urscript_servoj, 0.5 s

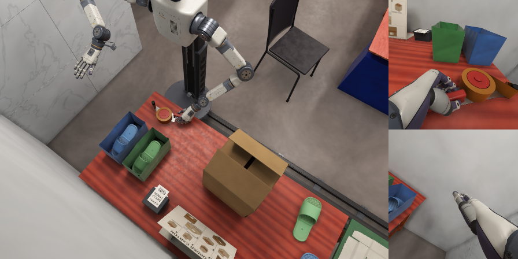R joints 110 59 -116 124 37 -59 84, 576 -224 406, 31 1 -95, 95 1 31, 29, tips 56 104 74, 27 143 97, 5 153 102, -18 145 97, -40 123 85. L joints -15 49 -34 99 -16 -7 109, 392 217 36, 17 -67 -72, -97 -25 -1, 18, tips 15 -27 125, 21 -60 126, 4 -61 125, -13 -60 122, -28 -59 109. Torso joints 851. Base. Camera 1000 797 1718, -32 -23 -92, -58 82 -1
servoj([1.9218, 1.0318, -2.0252, 2.1578, 0.6521, -1.0292, 1.4668]) # right
rq_move(177) # right
set_thumb([0.056, 0.104, 0.074]) # right
set_index([0.027, 0.143, 0.097]) # right
set_middle([0.005, 0.153, 0.102]) # right
set_ring([-0.018, 0.145, 0.097]) # right
set_little([-0.040, 0.123, 0.085]) # right
servoj([-0.2551, 0.8563, -0.5970, 1.7345, -0.2762, -0.1195, 1.9095]) # left
rq_move(206) # left
set_thumb([0.015, -0.027, 0.125]) # left
set_index([0.021, -0.060, 0.126]) # left
set_middle([0.004, -0.061, 0.125]) # left
set_ring([-0.013, -0.060, 0.122]) # left
set_little([-0.028, -0.059, 0.109]) # left
set_torso([0.851])
set_base([0.000, 0.000, 0.0000])

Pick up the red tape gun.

servoj([1.9222, 1.0334, -2.0253, 2.1599, 0.6514, -1.0298, 1.4671]) # right
rq_move(176) # right
set_index([0.027, 0.144, 0.096]) # right
set_ring([-0.018, 0.144, 0.097]) # right
set_little([-0.040, 0.123, 0.084]) # right
servoj([-0.2668, 0.9264, -0.5928, 1.8376, -0.2367, -0.1801, 1.9219]) # left
rq_move(252) # left
set_thumb([0.019, -0.063, 0.110]) # left
set_index([0.020, -0.041, 0.118]) # left
set_middle([0.005, -0.052, 0.121]) # left
set_ring([-0.012, -0.055, 0.120]) # left
set_little([-0.027, -0.057, 0.108]) # left
